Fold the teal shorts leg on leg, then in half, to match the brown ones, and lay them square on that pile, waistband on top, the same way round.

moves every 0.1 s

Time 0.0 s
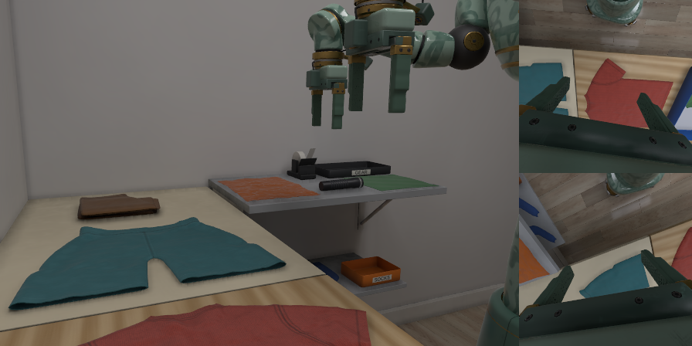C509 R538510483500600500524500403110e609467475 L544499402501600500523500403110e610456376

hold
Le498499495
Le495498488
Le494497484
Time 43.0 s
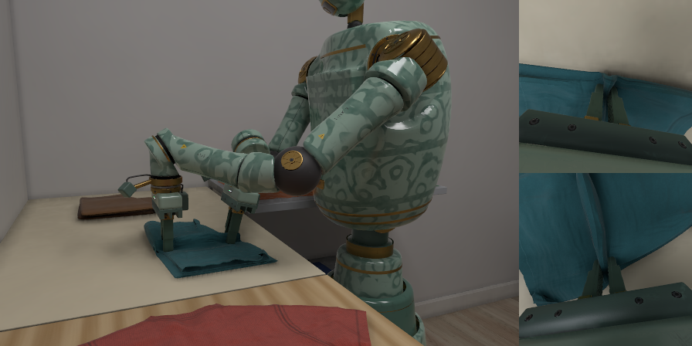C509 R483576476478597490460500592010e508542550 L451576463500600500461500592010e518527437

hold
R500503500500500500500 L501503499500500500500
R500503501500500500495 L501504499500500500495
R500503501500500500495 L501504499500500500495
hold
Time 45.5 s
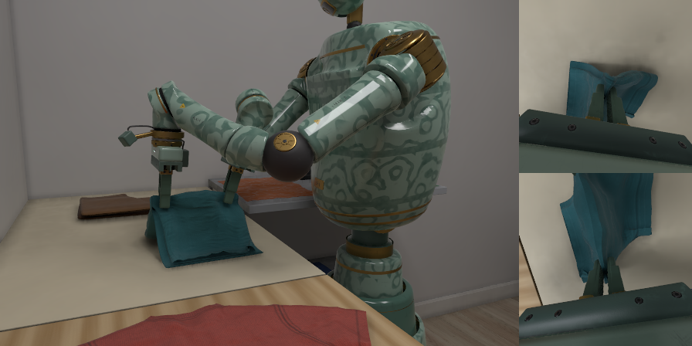C509 R481551476472595488461500592008e493531548 L450551462493600497461500592007e514519431

R497480499499500502500 L497480499499500502500e493483490
R496479498499500503500 L496479499499500502500
R495479498 L496479498499500502500
R494478498499500503500 L494478497499500503500e493480491
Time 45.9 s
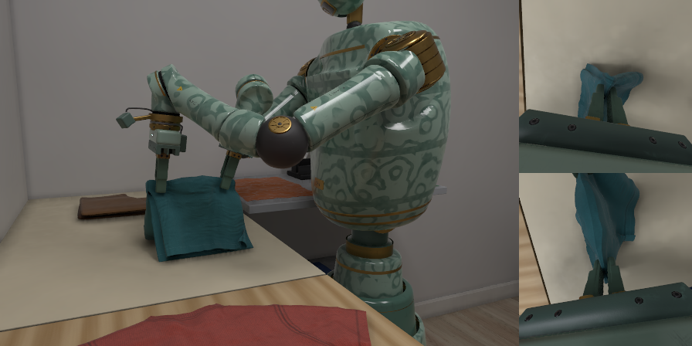C509 R479542475468594486461500592008e488524546 L448542461490599495461500592007e511513427

R494479497499500503500 L494479497499500503500
R493480497499500503500 L493479497499500502500
R492481497499500502500 L492481497499500502500
R492483497499500502500 L492482497499500503500
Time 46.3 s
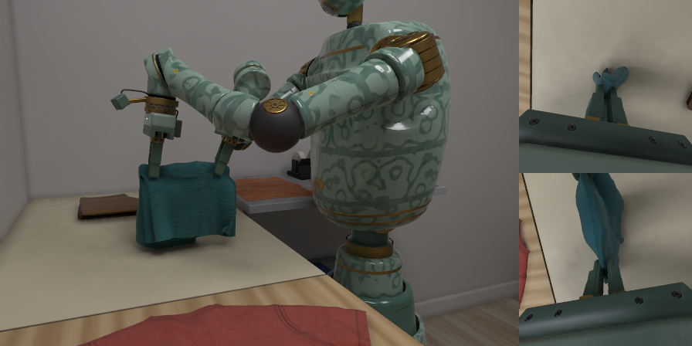C509 R476534474465592485461500592008e484518545 L445534460486599494461500592007e508505425

R492484496499500502500 L492484496
R492486496499500502500 L491486496499500502500
R491488496499500502500 L491489496499500502500
R489490496499500502500 L490490496499500502500
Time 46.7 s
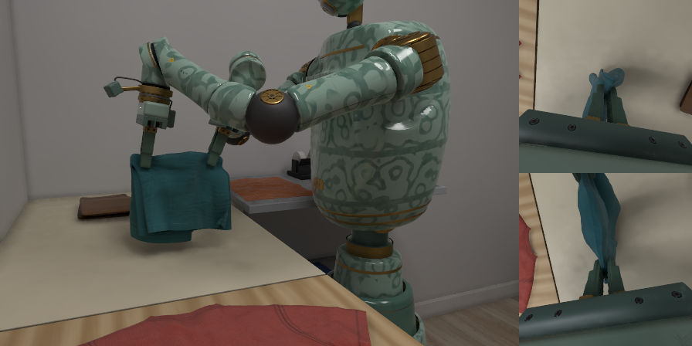C509 R472529472463591484460500592008e482515543 L441529458484598493461500592007e507502426

R488491495499500502500 L488491495499500502500
R487491495 L487492495
R486492494500500502500 L486493494499500502500
R485494494 L485493494
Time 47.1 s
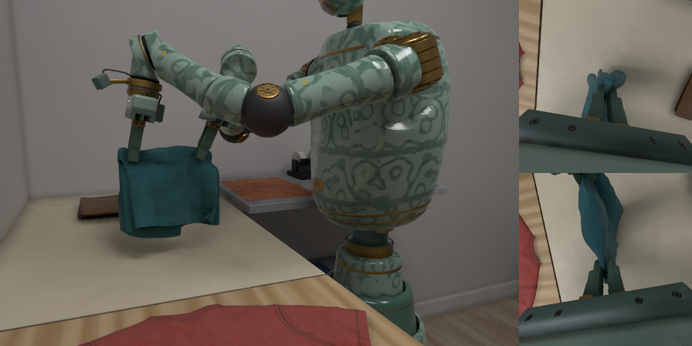C509 R466526469461590483460500592008e482513541 L435526456482598492461500592007e505499429

R486495494499500502500e500497496 L485495494
R491497496 L491497496
hold
hold
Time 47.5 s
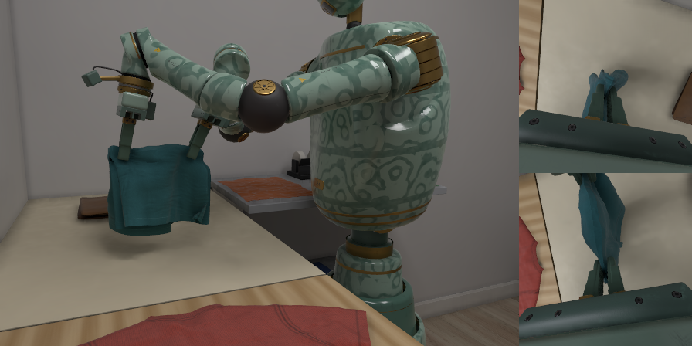C509 R463525468460590482460500592008e482512540 L432525455481598492461500592007e503497431

L501499500500500501500
hold
hold
hold
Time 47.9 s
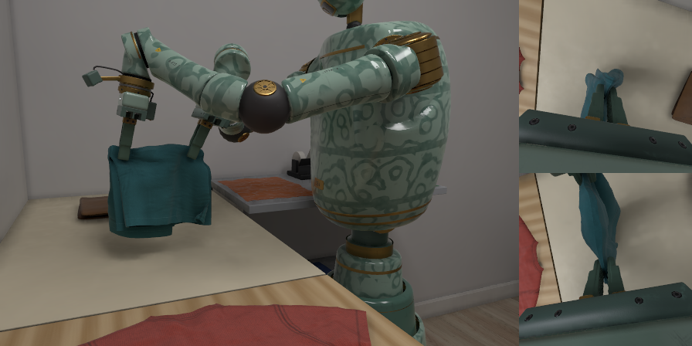C509 R463525468460590482460500592008e482512540 L432525455481598492461500592007e503498431

hold
R502498501
L500498500
hold
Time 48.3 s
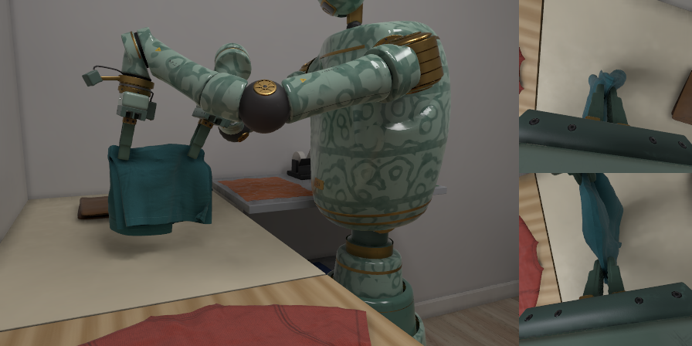C509 R463525468460590482460500592008e482512540 L432525455481598492461500592007e503498431

hold
hold
hold
hold
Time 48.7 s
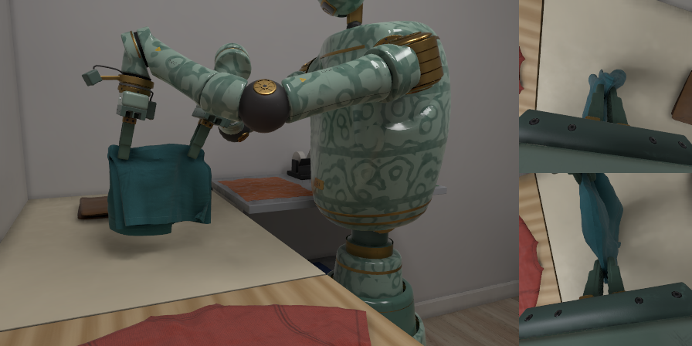C509 R463525468460590482460500592008e482512540 L432525455481598492461500592007e503497431

hold
hold
hold
hold
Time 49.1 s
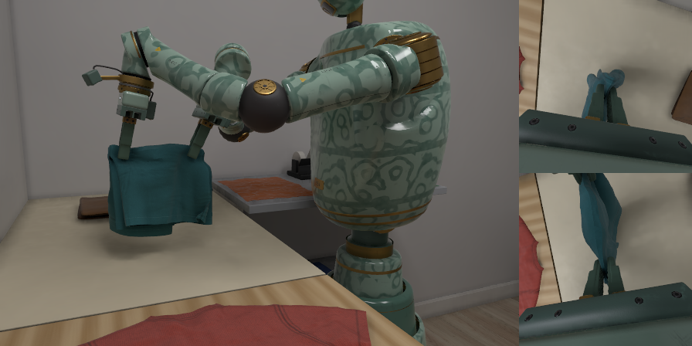C509 R463525468460590482460500592008e482512540 L432525455481598492461500592007e503497431

hold
hold
hold
hold
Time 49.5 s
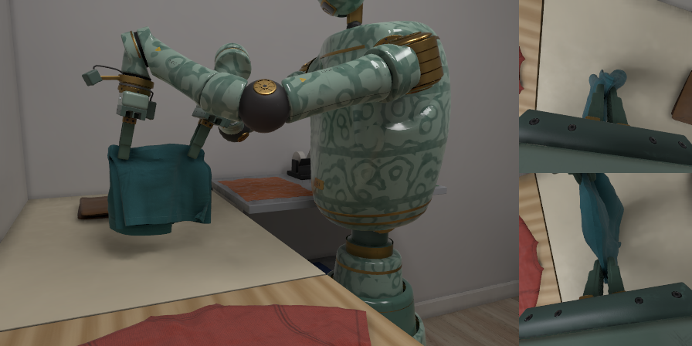C509 R463525468460590482460500592008e482512540 L432525455481598492461500592007e503497431

R501497500e503500498 L501498501
R501490500e510500494 L501491501e502487498
R502482500e517496491 L501481500499500501500e503473496
R502476500e520491491 L501474500e504465496
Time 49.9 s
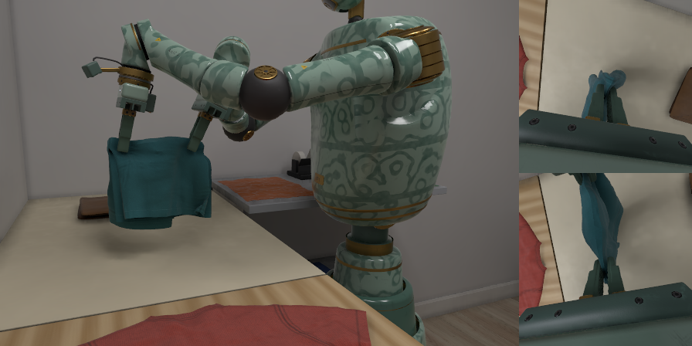C509 R463520468460590482460500592008e485511538 L432520455480598491461500592007e504492430

R502475500e520488490 L502474500e504466499
R500478501e522490490 L501478500e504470501
R500485500e525495489 L500486500e504477502
R500494500e522502490 L499495500
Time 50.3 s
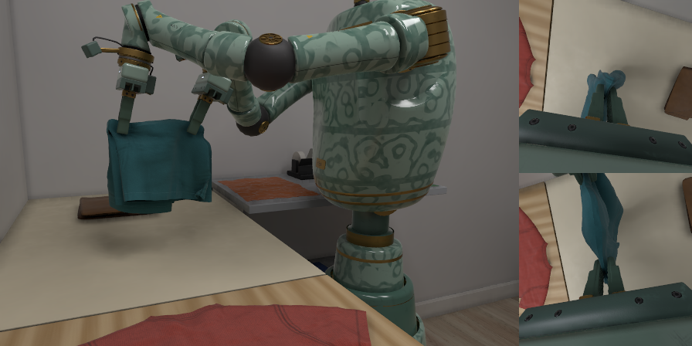C509 R464512468460590482460500592008e495507534 L432512455480598491460500592007e505479430

Re512505494
R500501500
hold
hold
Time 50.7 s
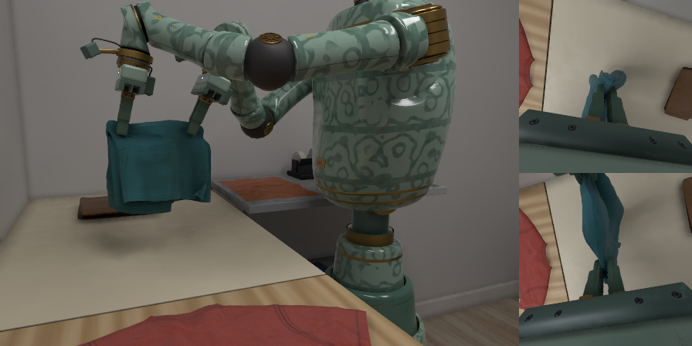C509 R463513468460590483460500592008e498509532 L432513455480598491461500592007e506479430

L501498500500500500500
B500500499
B502500494
B506501485
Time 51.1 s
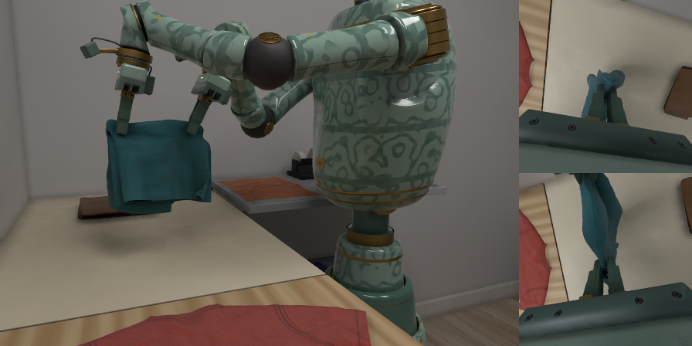C509 R463512469459590483462500592008e498509533 L431512456481598492462500592007e505479431

B510501473
B513502463
B516502454
B519502446
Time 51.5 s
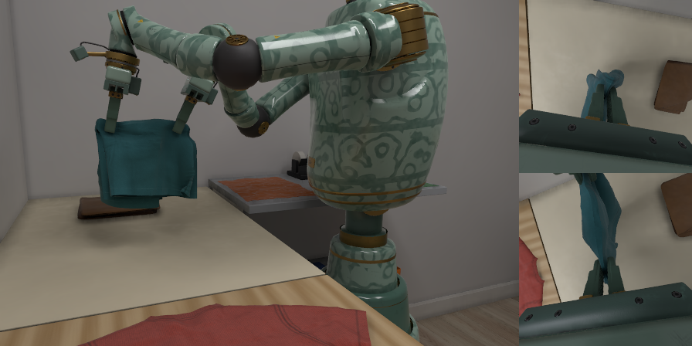C509 R452512480458590488472500596008e495509538 L419512471480598494472500596007e492479436

B522502439
B523502435
B525502431
B525502430
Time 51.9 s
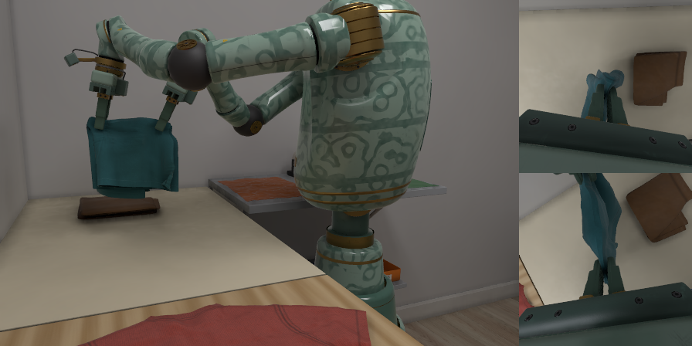C509 R437512501456590496491500600008e491509550 L403512498479598498491500600007e469479450

L501499501 B525503430
B524502432
B523502436
B521502442
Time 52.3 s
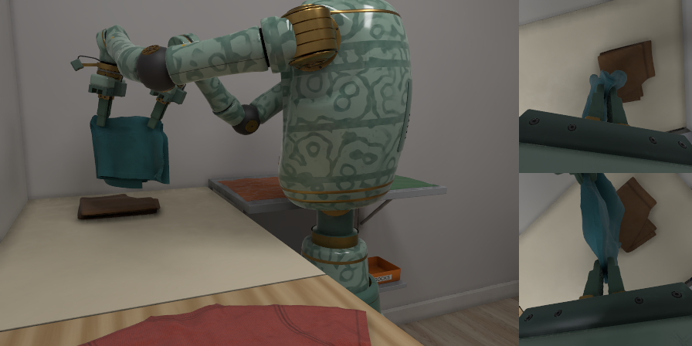C509 R427513525456590504510500599008e489509563 L393512529479598502510500599007e448479470

B518502449
B515502457
B512502466
B508501477
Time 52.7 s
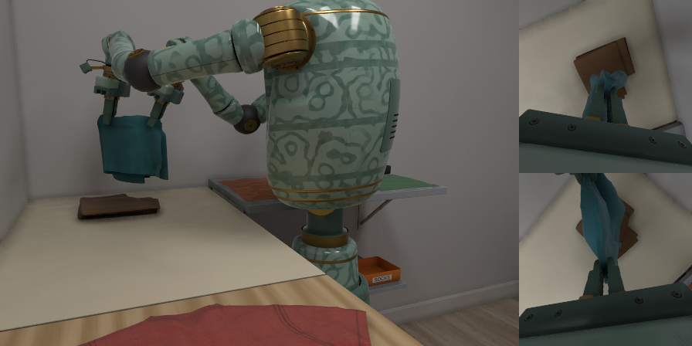C509 R423513540457590509522500598009e489509571 L390512548479598504522500598007e436479484

B504500488
hold
hold
hold
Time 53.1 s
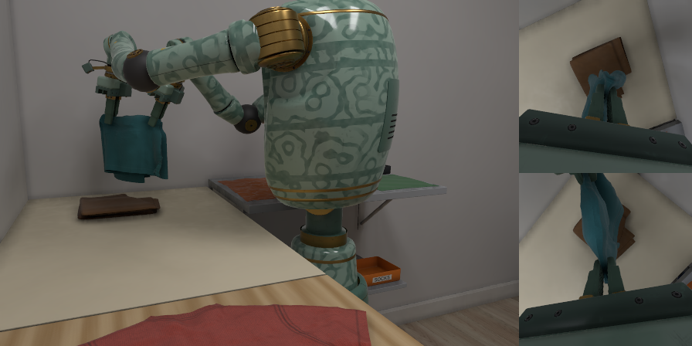C509 R423512542457590510523500597009e489509573 L390512550479598505523500597007e435479487

hold
L500499500500501500500
L501499500
hold
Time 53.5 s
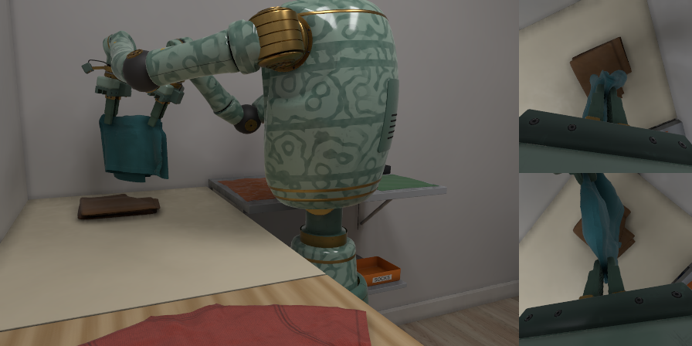C509 R423512542457590510523500597009e489509573 L390512550480598505523500597007e435479487

hold
hold
hold
hold
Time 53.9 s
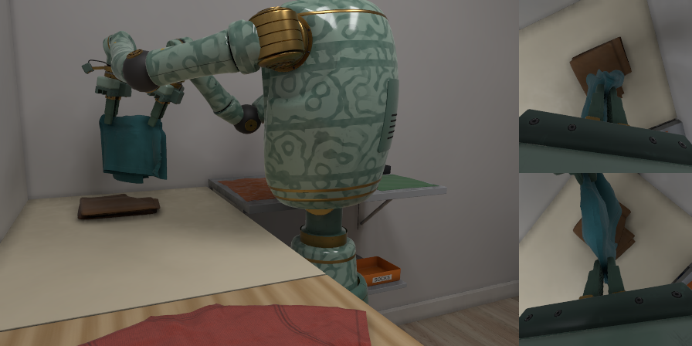C509 R423512542457590510523500597009e489509573 L390512550480598505523500597007e435479487

hold
hold
hold
hold
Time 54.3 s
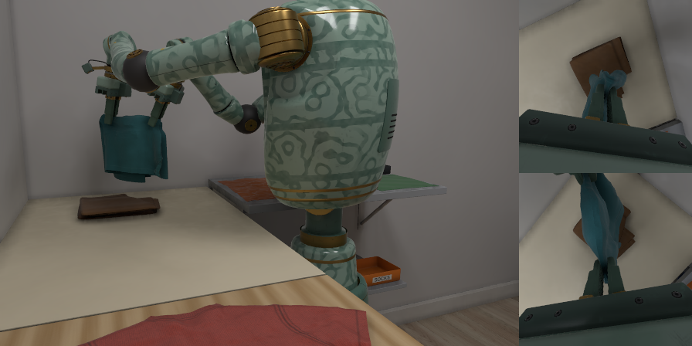C509 R423512542457590510523500597009e489509573 L390512550480598505523500597007e435479487

hold
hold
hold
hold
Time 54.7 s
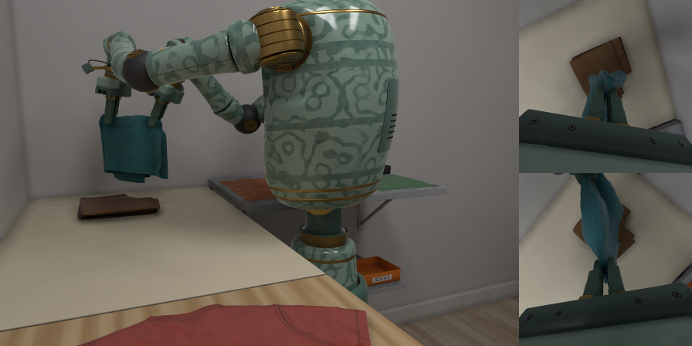C509 R423512542457590510523500597009e489509573 L390512550480598505523500597007e435479487

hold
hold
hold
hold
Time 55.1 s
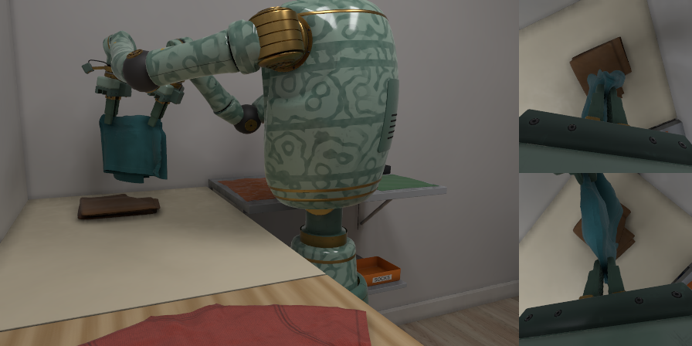C509 R423512542457590510523500597009e489509573 L390512550480598505523500597007e435479487

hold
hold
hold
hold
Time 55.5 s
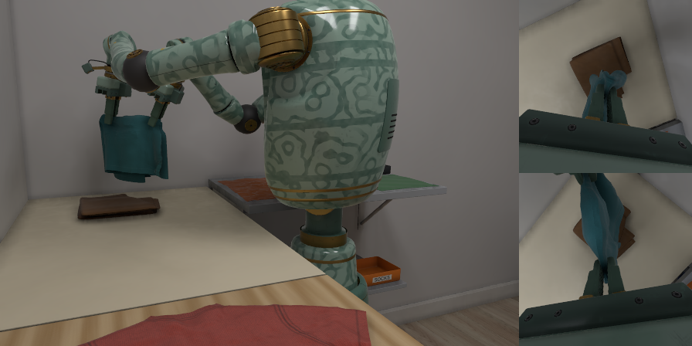C509 R423512542457590510523500597009e489509573 L390512550480598505523500597007e435479487

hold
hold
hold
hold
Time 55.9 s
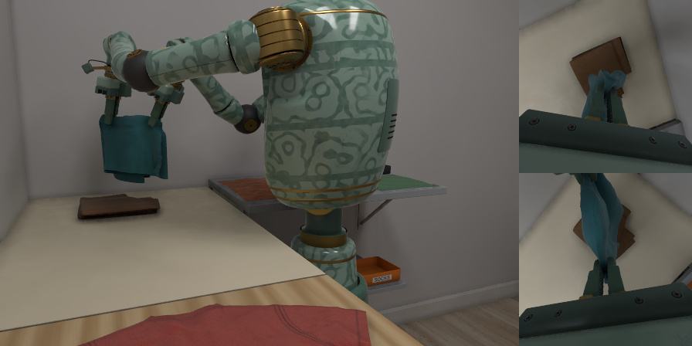C509 R423512542457590510523500597009e489509573 L390512550480598505523500597007e435479487

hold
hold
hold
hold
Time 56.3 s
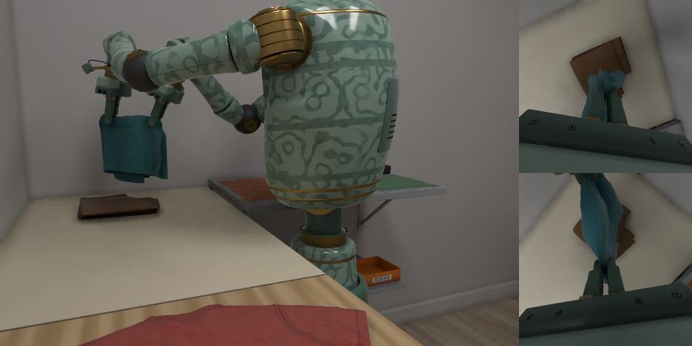C509 R423512542457590510523500597009e489509573 L390512550480598505523500597007e435479487

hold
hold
R500500501501500500500 L500499500501500500500
R499500503502499500500e498498505 L498500501502499500500
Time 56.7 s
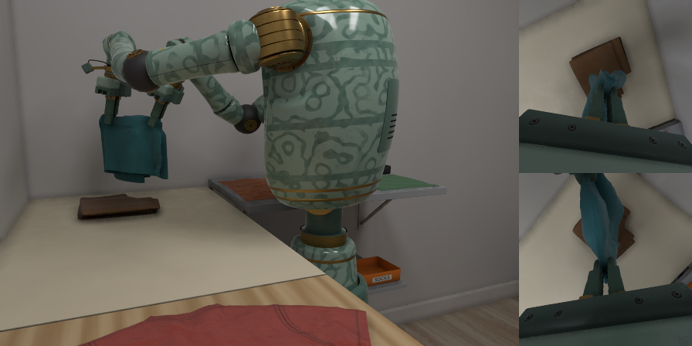C509 R423513542457590511523499597009e489509573 L390512550480598506523499597007e435479486

R498500505503498500500e498497507 L497501502503498500500
R497501506503497500500e498497508 L496501503503498500500
R496501507503497500500e498497508 L496501503504497501500
R496501508504497500500e498497508 L495501504505497501500
